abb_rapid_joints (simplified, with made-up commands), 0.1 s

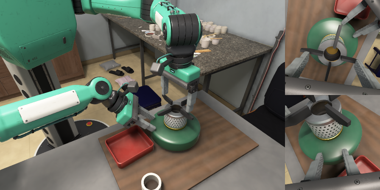R joints 71 34 -92 107 -148 50 -122, 644 -27 74, 62 41 -67, 54 -84 -2, 40. L joints 86 10 -82 63 83 -95 -59, 709 19 169, 1 1 -100, -93 37 0, 97. Torso joints 614. Base. Camera 874 -399 518, -46 66 -60, 84 54 -4
T_ROB_R: MoveAbsJ [71.3,34.3,-91.5,107.0,-147.6,49.9,-121.5], v10, fine, tool0;
T_ROB_R: g_MoveTo 40.4;
T_ROB_L: MoveAbsJ [86.1,9.9,-82.1,63.2,82.5,-94.8,-59.2], v10, fine, tool0;
T_ROB_L: g_MoveTo 97.0;
Set_torso [614.4];
Set_base [0.0,0.0,0.0];

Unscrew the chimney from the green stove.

T_ROB_R: MoveAbsJ [70.7,33.4,-92.3,105.4,-148.0,50.4,-121.7], v100, fine, tool0;
T_ROB_L: MoveAbsJ [85.7,10.0,-82.4,63.1,82.3,-94.0,-87.4], v20, fine, tool0;
Set_torso [615.7];
Set_base [0.1,0.1,0.0];
